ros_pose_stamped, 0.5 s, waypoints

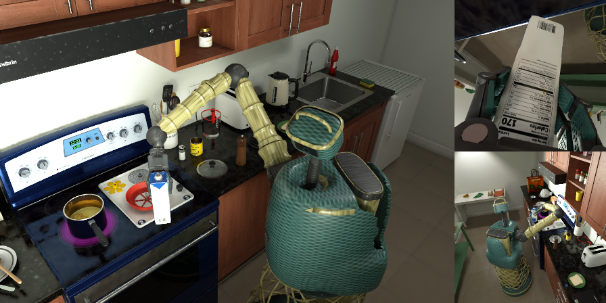R 605 -201 208, 3 73 -68, -100 4 0, 66. Base. Camera 587 1014 1224, -17 -81 -57, -98 19 2
pose: {position: {x: 0.6050, y: -0.2006, z: 0.2078}, orientation: {x: -0.637, y: 0.660, z: 0.276, w: 0.286}}
gripper: {position: 0.0664}
base: {forward: 0.0000, left: 0.0000, turn_left: 0.000}

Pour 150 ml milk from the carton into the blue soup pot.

pose: {position: {x: 0.6047, y: -0.2007, z: 0.2084}, orientation: {x: -0.637, y: 0.660, z: 0.277, w: 0.287}}
gripper: {position: 0.0638}
base: {forward: -0.0037, left: 0.0000, turn_left: -0.013}
